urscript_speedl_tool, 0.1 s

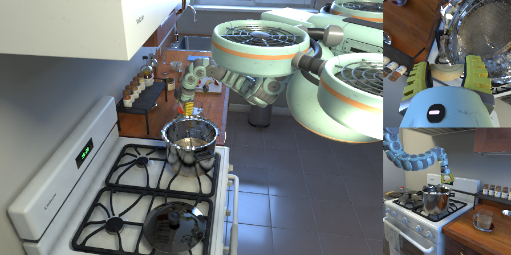R -35 695 1210, -19 96 19, 45 26 -86, 59. Camera 971, 0 55 83, 100 0 0

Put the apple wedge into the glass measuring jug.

speedl(in_tool([0.132, -0.208, -0.003, 0.31, -0.08, -0.15]), a=5)
rq_move(96)
